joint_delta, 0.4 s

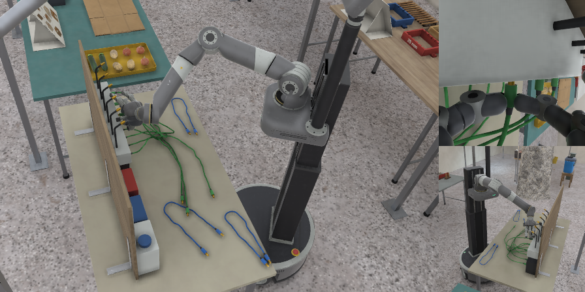R joints 14 75 50 88 80 -88 -17, 801 66 1011, 65 -48 -59, 34 -52 78, 6, tips 0 -18 158, 30 94 177, 0 12 161, -30 94 176. Torso joints 944. Base. Camera 231 1498 2454, 5 -68 -73, -98 -17 9

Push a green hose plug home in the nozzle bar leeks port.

R494504501486499503492494t500520486i500500500m500470478r500500500 B500500500
